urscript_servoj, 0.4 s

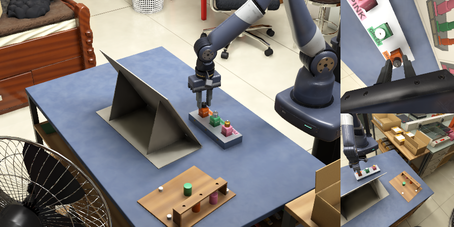R joints 27 35 93 0 51 -102, 443 -191 83, -1 0 -100, 97 -25 -1, 27. Torso joints 432. Base. Camera 1508 997 1150, -50 -65 -57, -79 61 -1
servoj([0.4641, 0.6195, 1.6313, 0.0002, 0.8976, -1.7813])
rq_move(193)
set_torso([0.432])
set_base([0.000, 0.000, 0.0000])

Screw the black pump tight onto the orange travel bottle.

servoj([0.4653, 0.6217, 1.6280, -0.0009, 0.8999, -2.6166])
set_base([0.000, 0.000, -0.0003])
